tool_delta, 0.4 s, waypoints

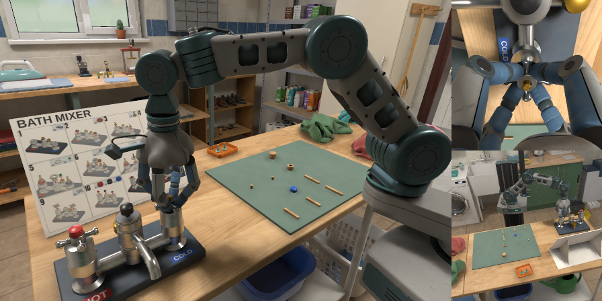R -113 333 485, 0 100 0, 15 0 99, 18, tips 0 -19 157, 19 0 157, 0 19 157, -19 0 157. Base. Camera 478, 1 41 91, 100 -2 0

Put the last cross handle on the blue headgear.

R500500502500500499486t500504498i494500497m499492497r505500498
